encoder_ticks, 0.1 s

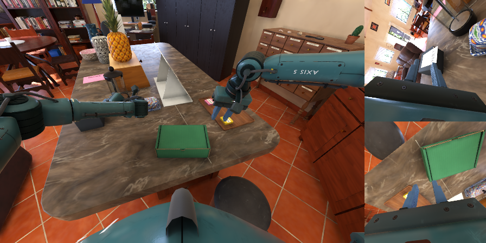R joints 109 40 -110 101 -80 66 59, 498 -141 172, 16 17 -97, 0 99 17, 35. L joints 85 28 -111 77 23 -101 47, 622 334 142, 48 84 -26, 14 -37 -92, 30. Torso joints 497. Base. Head 0 43. Camera 112 0 510, 73 0 -68, 0 -100 0
3283,2506,791,3199,1133,2800,2717,35,3011,2365,784,2927,2307,895,2582,30,497,0,0,2048,2048,2538

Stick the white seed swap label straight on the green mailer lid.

3283,2505,791,3198,1134,2800,2717,35,3001,2359,779,2910,2301,902,2581,30,497,0,0,2048,2049,2538
